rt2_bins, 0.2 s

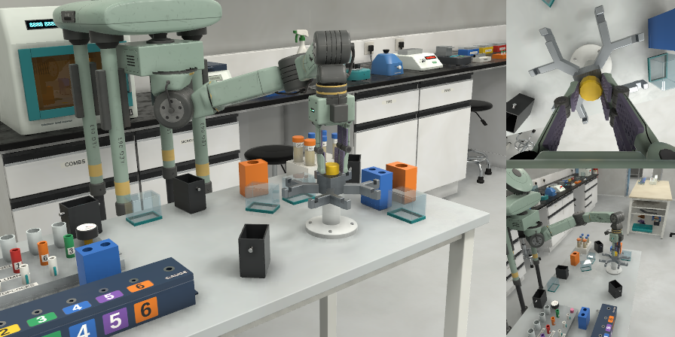R 792 69 951, 0 0 -100, 31 95 0, 32. Base. Camera 1659 -729 1302, -79 54 -29, 58 82 -4

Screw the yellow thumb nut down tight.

0 128 128 128 129 129 127 253 128 128 128
